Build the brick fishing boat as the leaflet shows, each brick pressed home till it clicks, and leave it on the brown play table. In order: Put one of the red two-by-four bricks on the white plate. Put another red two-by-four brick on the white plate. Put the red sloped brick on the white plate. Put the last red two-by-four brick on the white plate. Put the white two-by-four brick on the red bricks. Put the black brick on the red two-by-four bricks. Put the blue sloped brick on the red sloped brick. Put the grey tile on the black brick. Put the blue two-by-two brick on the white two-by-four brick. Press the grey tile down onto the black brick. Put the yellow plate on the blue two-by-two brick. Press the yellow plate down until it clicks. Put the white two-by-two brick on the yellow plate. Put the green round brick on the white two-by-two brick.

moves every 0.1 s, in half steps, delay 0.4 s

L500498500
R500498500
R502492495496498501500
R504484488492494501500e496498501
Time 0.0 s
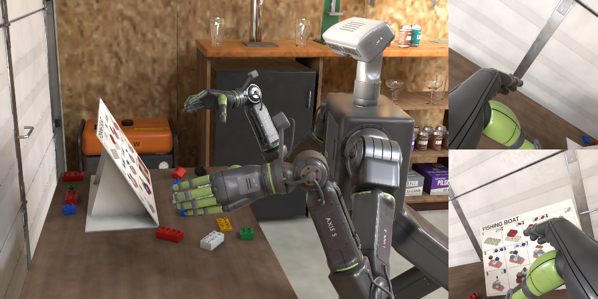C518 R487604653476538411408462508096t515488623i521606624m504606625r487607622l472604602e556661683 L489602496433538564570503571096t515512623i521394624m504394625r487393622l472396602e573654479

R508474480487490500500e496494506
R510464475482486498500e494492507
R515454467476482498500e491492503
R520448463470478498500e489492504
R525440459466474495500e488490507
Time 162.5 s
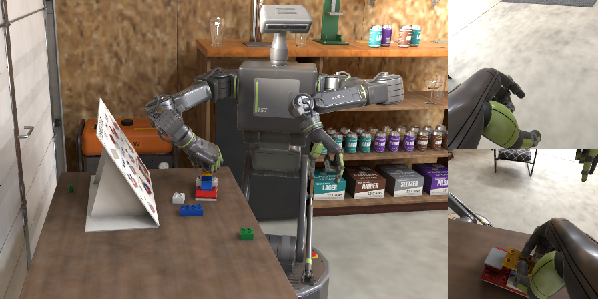C518 R489648640500590543600500500000t518537605i519555606m506543573r490540566l479539559e448613688 L574639610486594470407499538037t515489625i515417625m506457574r490460566l479461559e627584661

R496518501501500480500i498507506
R497518503502500482500t499497504
R501516508501500502500i498507505
R502514510501500521500t498496505i498507506
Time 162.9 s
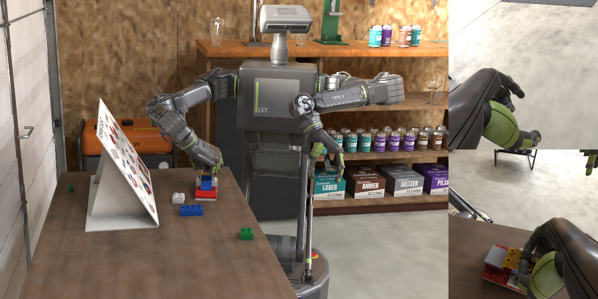C518 R489648640500591542600501500000t518537604i519555605m506543574r490540566l478539560e448612688 L574639611486594469407499538037t515489625i515417625m506457574r490460566l479461559e627584661

R503508508501498515500t498495505
R501500504503498501500i498508506
R498490501t498495503
R498476501i498507504
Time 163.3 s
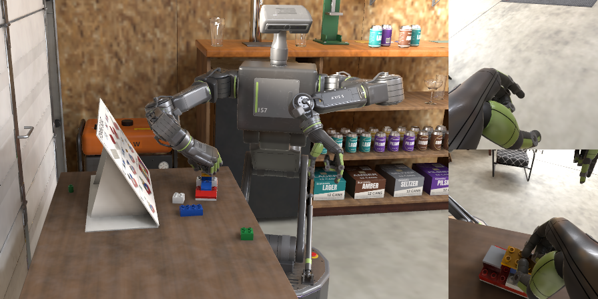C518 R489648640501591542600499499000t518538605i519556606m506544574r490540566l478539560e448613688 L574639610486594470407499538037t515489625i515417625m506457574r490460566l479461559e627584661

R501460502t500499500i499504502
R501452504t501502498i501497498
R501466504i501494496
R501486502t501502498
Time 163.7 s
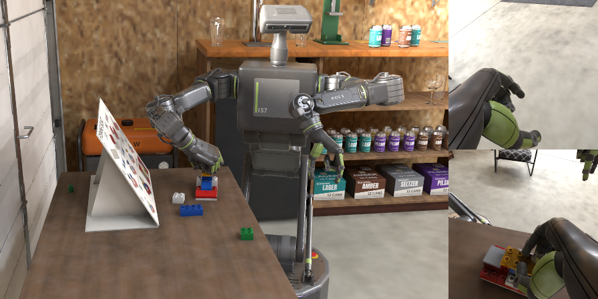C518 R489646640500590543600500500006t516533609i517564612m506544574r490540566l478539560e448612688 L574639610486594470407499538037t515489625i515417625m506457574r490460566l479461559e627584661

hold
hold
hold
Rt500497505i499504506
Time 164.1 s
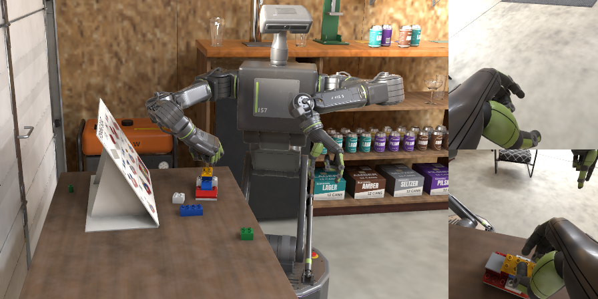C518 R489640640500590543600500500002t517535607i518560609m506544574r490540566l478539560e448609687 L574639611486594470407499538037t515489625i515417625m506457574r490460566l479461559e627584661

Rt500484514i497518515
Rt499467518i496535516
Rt500462512i498536508
Rt499470503i500527500
Rt498483498i501513498
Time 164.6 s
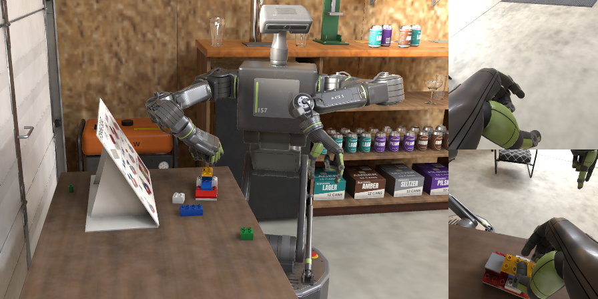C518 R489640640500590543600500500009t518531613i517565616m506544574r490540566l478539560e449609687 L574639610486594470407499538037t515489625i515417625m506457574r490460566l479461559e627584661

hold
hold
R493474498499512498500t499509501i500495502 L476496505498508501500
R485452493500524500500t500511501i500489502e482472509 L450494508496518501500
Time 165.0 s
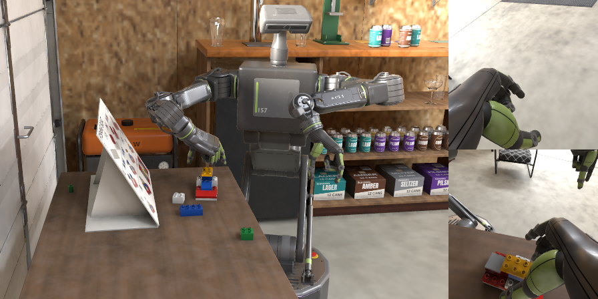C518 R489640640500590543600500500068t516491624i515605624m506544574r490540566l478539560e449609687 L574639610486594470407499538037t515489625i515417625m506457574r490460566l479461559e627584661

R468440495502532499500t500514500i500489501e474470516 L425492511494526502500
R457442499502536499500t500511500i500488500e467476525 L408492510494532502500
R450446503502538499500t500512500i500490500 L400494511495534504500
R446446509502538499500t500514500i500488500 L396494513493534505500e448498492
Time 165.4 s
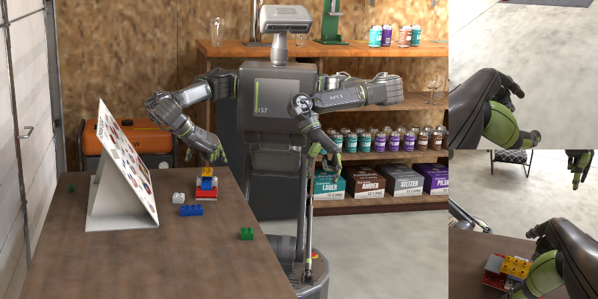C518 R487635639504590543600500492061t515496625i515600625m506544574r490540566l478539560e446606688 L568639611484594469410499544037t515489625i515417625m506457574r490460566l479461559e625584660

R443448513502538499500t500512500i500488500 L398496512493534505500e449498493
R442450515502538499500t500504500i500490500 L400498511493536505500e447504494
R442452517502538499500t500502500i500495500 L400500511496536506500e447508496
R442452517502536499500t500502500i500497500 L401500509496534506500e450512497
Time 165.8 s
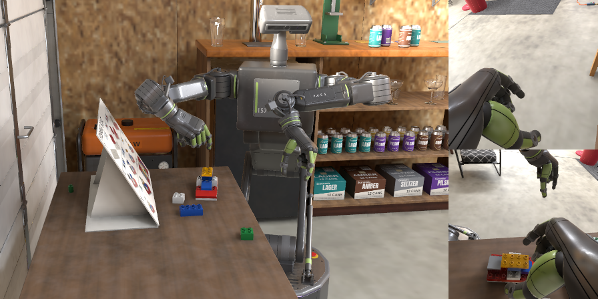C518 R477623639516589542594500465038t515511624i515585626m506544574r490540566l478539560e438602695 L547638613474592471423499564037t515489625i515417625m506457574r490460566l479461559e614584658

R440452518501536497500t500498500 L402502511496534508500e451512499
R437452519501538497500t500504499i500493499m500500499r500500499l500500499 L400504511496536508500e451512501
R435452520502538499500t500500499i500499500m499500500r500500499l501500500 L400504511496536508500e448516502
R435452520502536499500t500502500i500501500m500500501r499500500 L399504509496534508500e448520504
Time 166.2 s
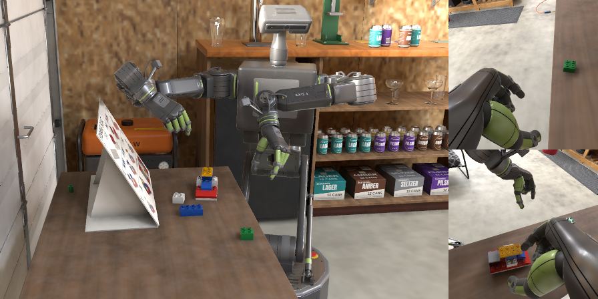C518 R465613642528589537580500440028t515517624i515576626m506544574r490540566l478539560e430598705 L524638615465590475442500582037t515489625i515417625m506457574r490460566l479461559e602585657

R431452521501536497500m500500501r500500501 L399508509496534508500
R429454522501538497500 L399510509496536508500e447546507
R427454523501538497500 L401512509496536508500e448566509
R424452524501536497500 L405516507499534509500e445564514
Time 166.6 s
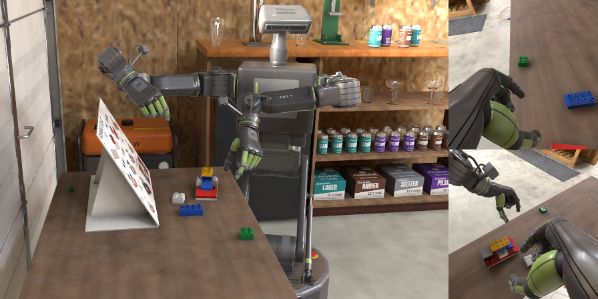C518 R450603645539588529560500420025t515518624i515573625m506543574r490540566l479539559e424595715 L502639618455588484466499594037t515489625i515417625m506457574r490460566l479461559e591588658

R419452523501536497500 L417528507499532509500e444546516
R415456523501538497500 L434540505498528507500
R408460521501538497500 L463542503498520505500
R403468519501536497500 L490540502500510504500
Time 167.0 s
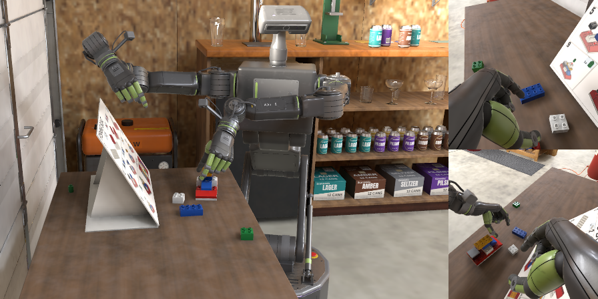C518 R434593649547586517536499407025t515519624i515575625m506543575r490540566l479539560e421591723 L479642620448585496491499600037t515489625i515417625m506457574r490460566l479461559e579599660

R400482511501534497500 L504524499501504502500
R399500503501534497500
R409532491501532497500
R426562478499530498500 L503498501
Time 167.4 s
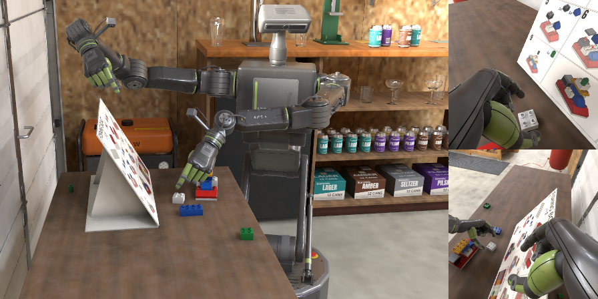C518 R411585653553585502505499400025t515519624i515575625m506543575r490540566l479539560e421586725 L470652621445583504507500600037t515489625i515417625m506457574r490460566l479461559e573606662

R444584469500528500500
R462592465500526500500
R474598463497524499500
R482598464497524499500
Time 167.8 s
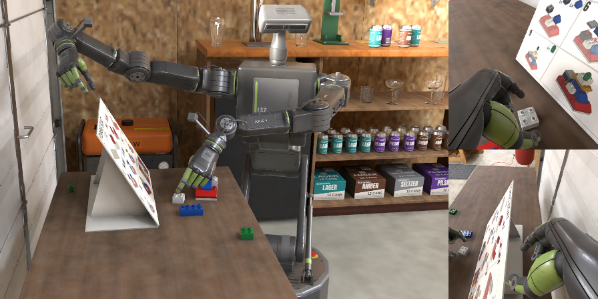C518 R394591650555583491484500401025t515519624i515575625m506543575r490540566l479539560e424581720 L470652621445583504507500600037t515489625i515417625m506457574r490460566l479461559e574607662

R489600466499524498500e488558526
R494600466499522498500e491546522
R496604472497520497500e494546517
R497604475497518497500e499546513
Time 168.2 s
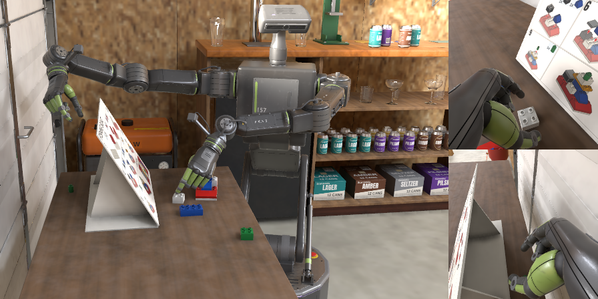C518 R386612642553582481466500406025t515519624i515575625m506543575r490540566l479539560e421594723 L470652621445583504507500600037t515489625i515417625m506457574r490460566l479461559e574607662

R499598485497518499500e499546520
R502588495497516499500e498540522
R503568501497512499500
R503550501500506500500
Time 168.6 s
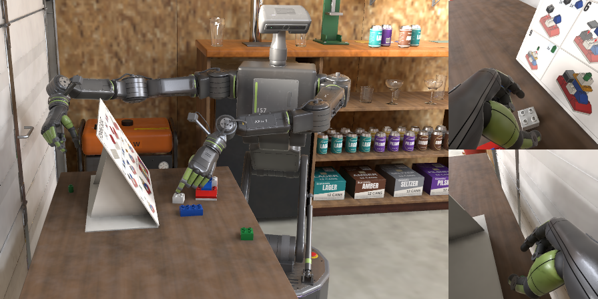C518 R385635635552581472453500412025t515519624i515575625m506543575r490540566l479539560e420604727 L470652621445583504507500600037t515489625i515417625m506457574r490460566l479461559e574607662

R503524501
R503506501
hold
hold
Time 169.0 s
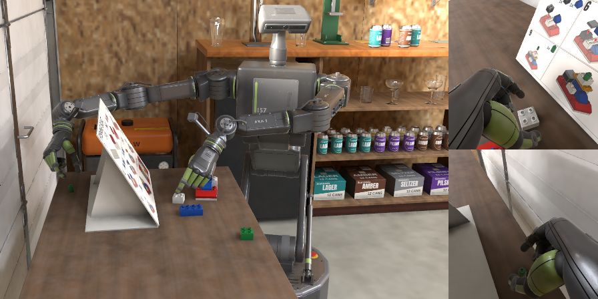C518 R384651634550580467445500416025t515519624i515575625m506543575r490540566l479539560e419610730 L470652621445583504507500600037t515489625i515417625m506457574r490460566l479461559e574607662

hold
R503496501500502500500
L501506502t500495500i500505500
L498518501499500503500
L496528500i500505500
L498532501t500496500i500505500e488530509
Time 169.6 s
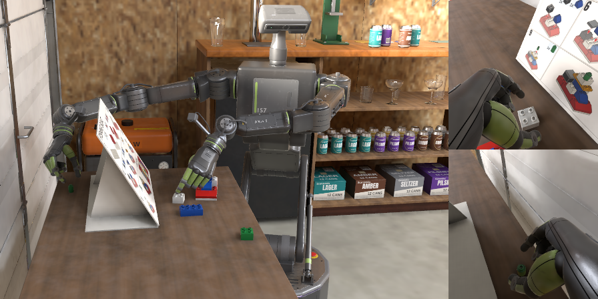C518 R384653634550580467445500416025t515519624i515575625m506543575r490540566l479539560e419611730 L470652621445583504507500600037t515489625i515417625m506457574r490460566l479461559e574607662

L501524502t500496500i500505500e495530508
Lt500496500i500505500
L503498501t500496500i500505500
Lt500496500i500505500
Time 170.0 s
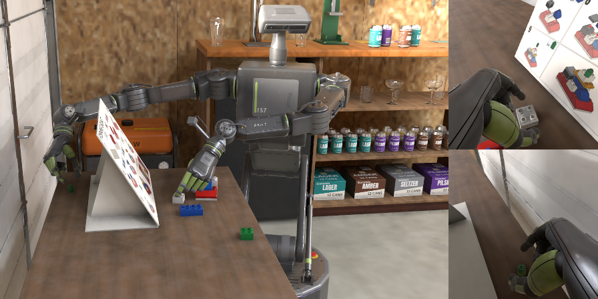C518 R384653634550580467444500417025t515519624i515575625m506543575r490540566l479539560e419611730 L469657621444583504507500600030t515485625i515423625m506457574r490460566l479461559e572611663

Lt500496500i500505500
Lt500495500i500505500
Lt500495500i500505500
Lt500499500i500501500
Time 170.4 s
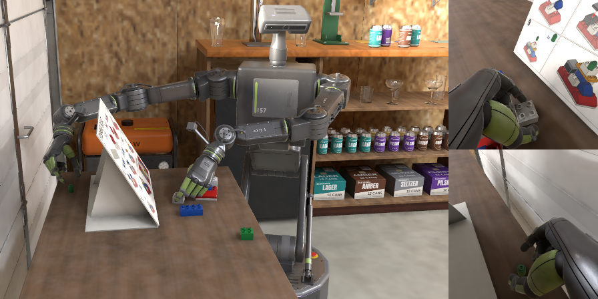C518 R384653634550580467444500417025t515519624i515575625m506543575r490540566l479539560e419611731 L469659621444583504507500600021t515479625i515430625m506457574r490460566l479461559e572613664

Lt500495499i501506499m500500499r500500499
L503498501t500489497i501511497m500500497r500500497l500500498
Lt501485496i502515495
Lm500500497r500500497l500500497
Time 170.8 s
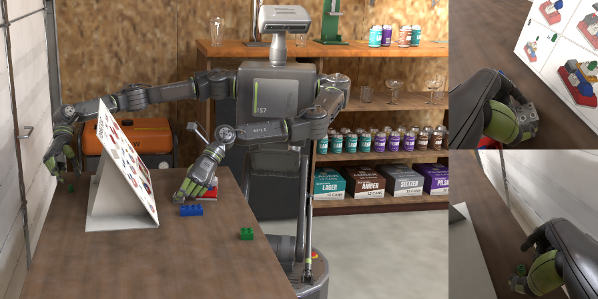C518 R384653634550580467444500417025t515519624i515575625m506543575r490540566l479539560e419611730 L469659621444583504507500600017t516477625i515432626m506457574r490460566l479461559e572613664

Lt501484496i502515496m500500497r500500497
Lm500500497r500500497l501499498
L503494501m500500497r500500497l501499498
L503474503
